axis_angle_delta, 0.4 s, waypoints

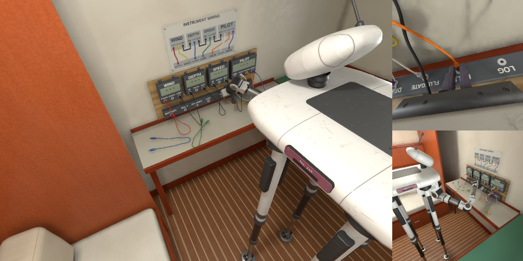R 861 -85 878, 62 0 -78, 1 100 0, 11. Base. Camera -185 524 1705, 69 -24 -68, -42 -90 -11

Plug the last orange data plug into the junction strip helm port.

position: 1.9 0.0 -0.2; rotation: -0.06 -0.83 0.55 0.1; gripper: 0.0
base: 0.0 0.0 0.0
